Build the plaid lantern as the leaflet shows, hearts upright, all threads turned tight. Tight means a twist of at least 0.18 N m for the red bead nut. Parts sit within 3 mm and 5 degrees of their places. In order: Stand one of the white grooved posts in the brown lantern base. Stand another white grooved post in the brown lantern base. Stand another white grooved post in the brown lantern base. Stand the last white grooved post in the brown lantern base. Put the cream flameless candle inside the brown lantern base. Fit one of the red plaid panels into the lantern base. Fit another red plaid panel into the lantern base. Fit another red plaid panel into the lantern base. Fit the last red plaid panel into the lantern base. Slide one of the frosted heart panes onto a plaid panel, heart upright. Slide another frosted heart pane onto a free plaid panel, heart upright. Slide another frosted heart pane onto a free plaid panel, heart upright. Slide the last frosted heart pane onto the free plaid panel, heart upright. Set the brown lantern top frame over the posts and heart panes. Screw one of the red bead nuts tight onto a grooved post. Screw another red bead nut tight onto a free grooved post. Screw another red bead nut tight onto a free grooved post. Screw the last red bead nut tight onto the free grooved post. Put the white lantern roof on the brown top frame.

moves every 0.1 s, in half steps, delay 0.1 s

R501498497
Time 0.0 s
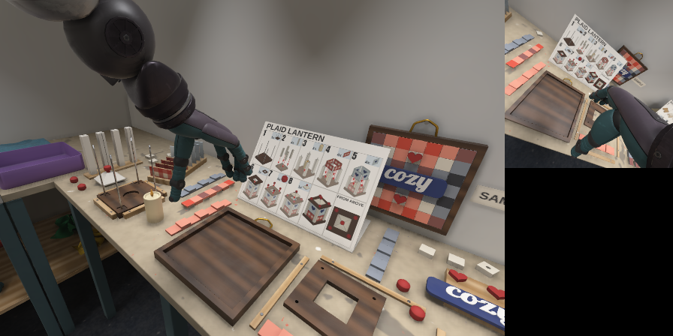C524 R483546338500600500569500572096t515488623i521606624m504606625r487607622l472604602e420436269

hold
Ri501500500r500489501l500498501
Ri502500500m501500500r500458494l502476507
Ri502500500m502500500r502437467l506446496
Rm502500500r503450448l507439468
Rl505462455
Rl501489465
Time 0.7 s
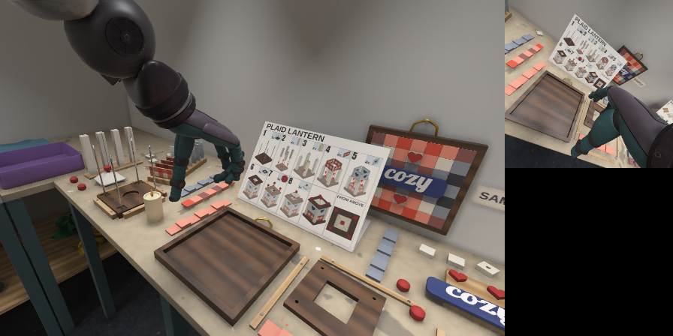C524 R483546338500600500569500572096t515488623i523605624m506606625r489543590l477549597e420436269

Rl500500486
Rr500501495l501500495
Rl501501497 B501503500
Rr500500498l501500498 B502509500
Rr500500499l500501499 B505519500
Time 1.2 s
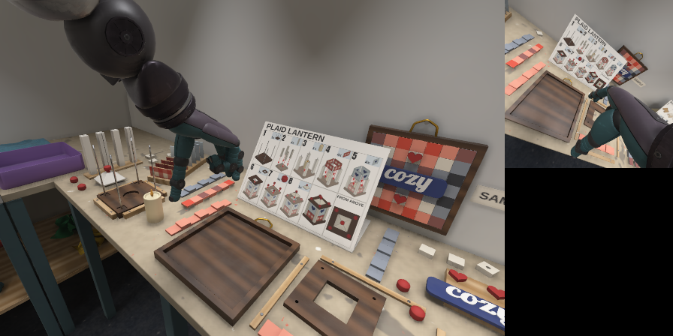C524 R483546338500600500569500572096t515488623i523606624m506606625r490540567l479538561e420436269

R496500501 B507529500
B510538499
B512546499
B514553499
B515558500
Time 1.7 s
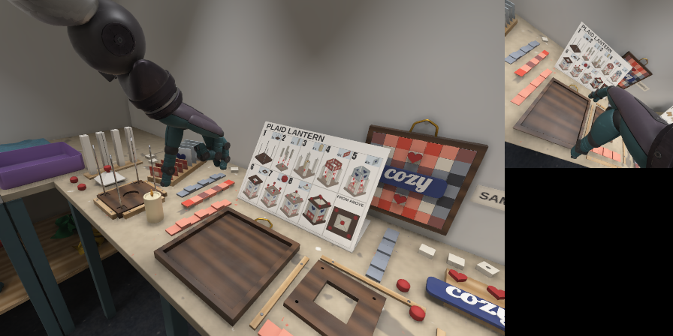C524 R475546352500600500569500572096t515488623i523606624m506606625r490540566l479539560e411436283

B516563500
B517567499
B518569499
B518570499
B518569499
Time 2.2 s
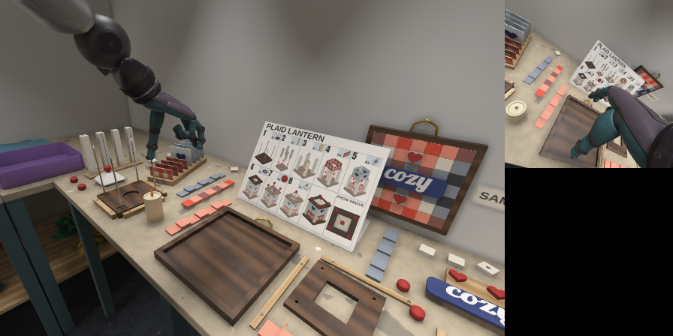C524 R457546381500600500570500572096t515488623i523606624m506606625r490540566l479539560e394436312

B517567499
B516563500
B515558500
B514552499
B512545499
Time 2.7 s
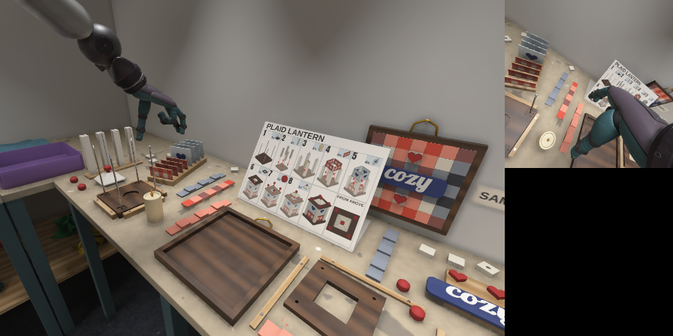C524 R438546411500600500570500572096t515488623i523606624m506606625r490540566l479539560e375436342

B509538500
B507529500
B505519500
B503509500
hold
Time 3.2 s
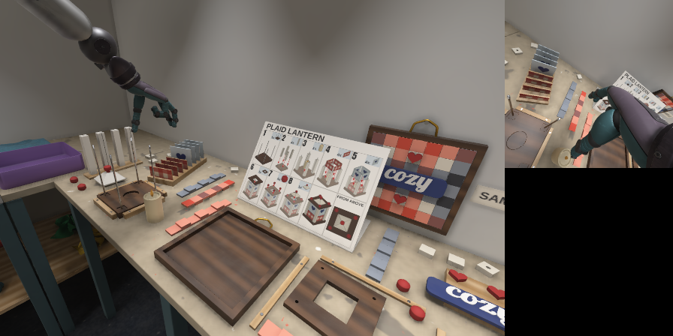C524 R429546427500600500570500572096t515488623i523606624m506606625r490540566l479539560e366435358

hold
hold
hold
hold
hold
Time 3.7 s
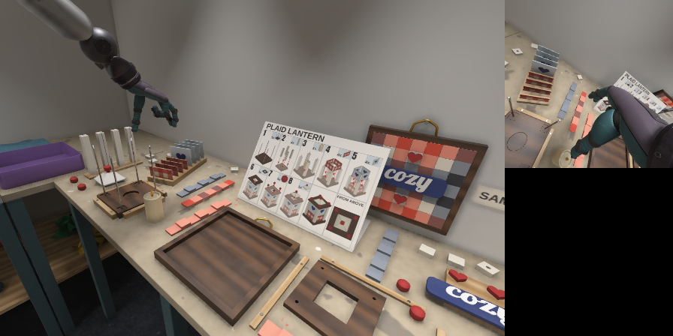C524 R429546427500600500570500572096t515488623i523606624m506606625r490540566l479539560e365436359

hold
R477504508500510500500t500508501i500489501m500492500
R454510521500522500500t500512501i500485501m500488500e436510542
R431514533500532500500t500513501i501487500m500488500e403518561
R423514539500536500500t500512500i501489500m500488500e387526564
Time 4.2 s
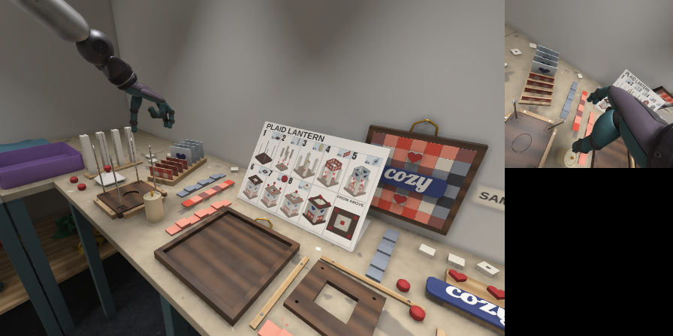C524 R425548429499600500574501567082t515497624i523593625m506597625r490540566l479539560e362436361

R416514543500540500500t500513500i500488500m500488500e372538567
R407516549502544499500t500512500i500488500m500488500e357552567
R399516554501548497500t500512500i500490500m500488500e349564561
R391518557501552497500t500509500i500495500m500495500
R389518556501552497500t500503500i500497500m500495500
